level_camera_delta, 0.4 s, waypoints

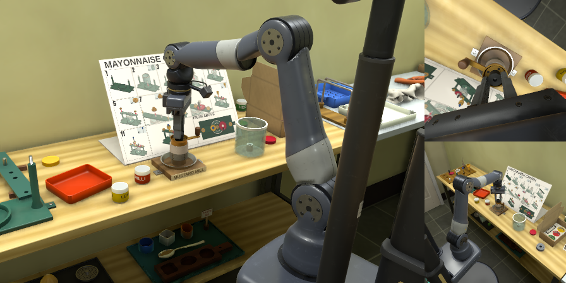R -71 509 1169, 0 100 -1, -16 0 -99, 26. Camera 625, 2 42 91, 100 -5 0

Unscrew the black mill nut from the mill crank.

R501500500499397501491
